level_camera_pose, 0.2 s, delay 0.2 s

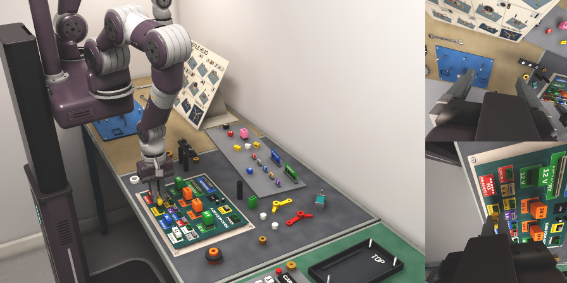R -185 784 1102, 0 100 0, 90 0 44, 13. L -195 557 1688, 0 100 0, 51 0 -86, 94. Base. Camera 846, -1 48 88, 100 3 0
R454696526500600500590500544013 L451639672500600500551500414094 B500500500

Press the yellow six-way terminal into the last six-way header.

R454699526499600500589500545000 L452639672500600500551500414094
